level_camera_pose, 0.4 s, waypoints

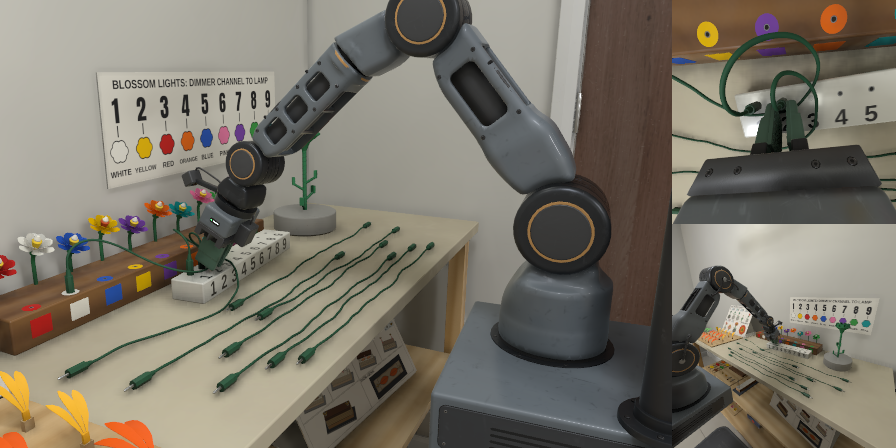R -211 307 945, -45 88 16, 35 1 94, 10. Base. Camera 366, 0 25 97, 100 0 0
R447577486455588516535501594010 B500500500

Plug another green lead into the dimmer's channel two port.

R447577486456588516535500594025
